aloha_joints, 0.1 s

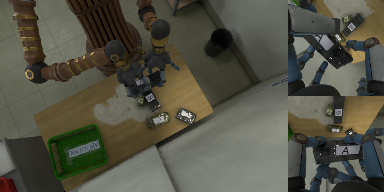R joints 34 61 -78 116 44 -98 23, 697 -32 1132, 43 11 -90, 61 70 37, 83, tips 0 -54 178, 50 -6 177, -8 49 177, -48 9 176. L joints -1 25 -11 119 16 -114 20, 697 69 1132, 42 -28 -86, -90 0 -44, 87, tips 0 54 179, 146 0 157, 0 -53 179, -144 0 160. Torso joints 480. Camera 895 -89 2082, -14 6 -99, 47 88 -1
[-0.026, 0.436, -0.191, 2.084, 0.283, -1.986, 0.342, 0.45, 0.000, 0.054, 0.179, 0.146, 0.000, 0.157, 0.000, -0.053, 0.179, -0.144, 0.000, 0.160, 0.591, 1.069, -1.370, 2.028, 0.773, -1.703, 0.403, 0.43, 0.000, -0.054, 0.178, 0.050, -0.006, 0.177, -0.008, 0.049, 0.177, -0.048, 0.009, 0.176, 0.480]

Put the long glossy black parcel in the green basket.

[-0.013, 0.435, -0.184, 2.093, 0.292, -1.997, 0.329, 0.45, 0.000, 0.054, 0.179, 0.146, 0.000, 0.157, 0.000, -0.053, 0.179, -0.146, 0.000, 0.157, 0.610, 1.066, -1.369, 2.038, 0.776, -1.702, 0.393, 0.35, -0.001, -0.029, 0.169, 0.019, 0.020, 0.163, 0.020, 0.020, 0.164, -0.022, -0.021, 0.164, 0.480]
